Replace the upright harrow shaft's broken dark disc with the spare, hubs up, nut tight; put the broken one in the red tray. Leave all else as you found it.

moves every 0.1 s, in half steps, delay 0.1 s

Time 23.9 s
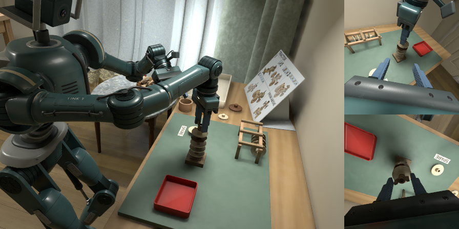C531 R533626444500600500478500598046e477584396 L513617473545557431416500445062e461630565

R500500500499612498500
R500500500500606500500
R500500500500566500500
R500500500500524500500
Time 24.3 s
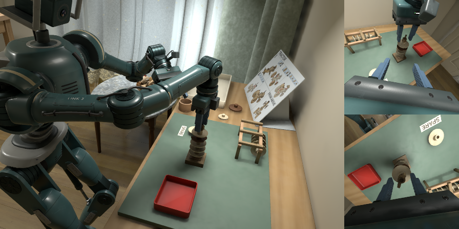C531 R533626444500600500557500582046e477584396 L513617473545557431416500445062e461630565

hold
hold
R500500500500500500460
R500500500500500500460
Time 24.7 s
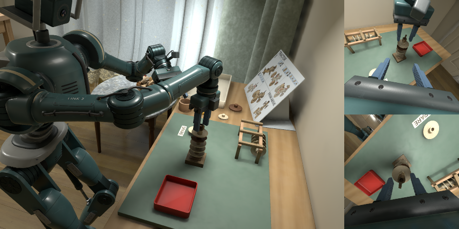C531 R533626444500600500565500576046e477584396 L513617473545557431416500445062e461630565

R500500500500500500460
hold
hold
hold
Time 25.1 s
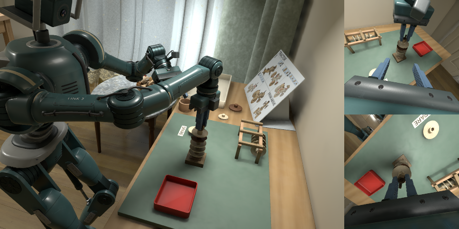C531 R533626444500600500565500576019e477584396 L513617473545557431416500445062e461630565

R500500500500492500500
R500500500500456500500
R500500500500418500500
R500500500500398500500
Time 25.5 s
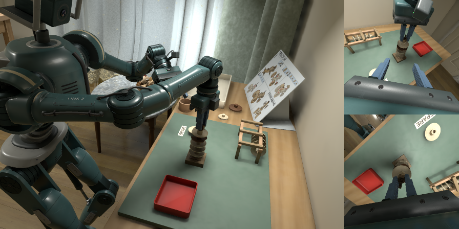C531 R533626444500600500547500588019e477584396 L513617473545557431416500445062e461630565

R500500500501394502500
R499500498501394502500
R499500498501396502500
R500500500499396503500
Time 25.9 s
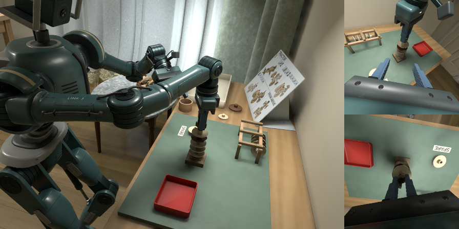C531 R533626444500600500481500598019e477584395 L513617473545557431416500445062e461630565

R500500500498394501500
R500500500500392500500
R499500498501394502500
R499500498499396503500
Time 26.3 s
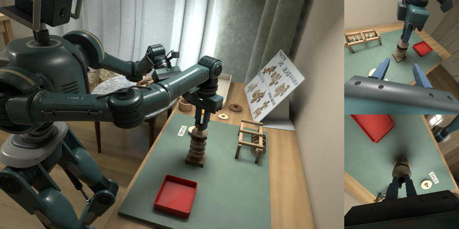C531 R533626444501600500418501557019e477584395 L513617473545557431416500445062e461630565

R500500500498394501500
R500500500500394500500
R500500500501394502500
R500500500501394502500
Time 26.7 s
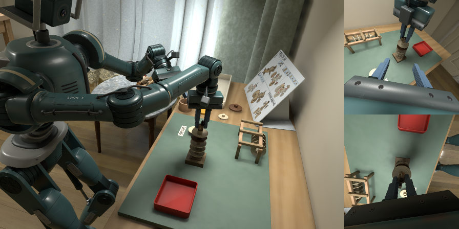C531 R533626444501600500401501483019e477583395 L513617473545557431416500445062e461630565

R500500500499394503500
R498500501499394503500
R497500499499392503500
R499500498501392502500
